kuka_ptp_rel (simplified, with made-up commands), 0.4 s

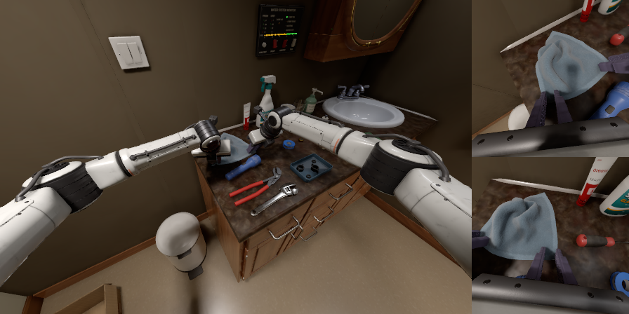R joints 80 12 -88 46 81 -53 6, 724 -76 839, 44 25 -86, 49 -87 0, 26. L joints 71 18 -78 77 45 -77 63, 647 88 839, 51 3 -86, 7 -100 0, 20. Torso joints 327. Base. Head 0 42. Camera 152 0 1303, 74 0 -67, 0 -100 0

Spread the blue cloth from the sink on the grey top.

R: PTP_REL {A1 0.00, A2 -0.10, A3 -0.30, A4 0.55, A5 -0.58, A6 0.02, A7 0.95}
R: GRIP(9.0)
L: PTP_REL {A1 0.02, A2 -0.50, A3 0.19, A4 -0.57, A5 0.23, A6 0.05, A7 -0.14}
L: GRIP(9.5)
